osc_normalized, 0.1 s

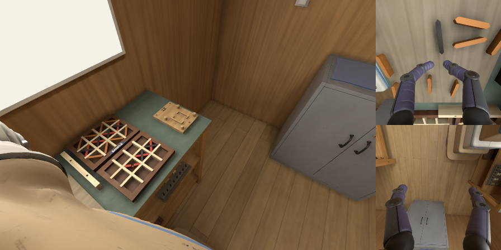R 263 -374 344, 0 0 -100, 0 100 0, 126, tips 0 -74 146, 0 74 147. L -136 500 57, -1 -1 -100, 5 100 -1, 18, tips 0 18 147, 0 -17 147. Base. Head 31 49. Camera 79 42 692, 56 34 -75, 52 -85 0

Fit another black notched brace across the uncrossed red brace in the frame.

[0.000, 0.000, 0.000, 0.000, 0.000, 0.000, -1.00, 0.000, 0.000, 0.000, 0.000, 0.000, 0.000, -0.075, 0.013, -0.004, -0.006, -0.008, 0.039, 0.71, 0.000, 0.000, 0.000, 0.000, 0.000, 0.000, 0.000, 0.000, 0.000, 0.000, 0.000]
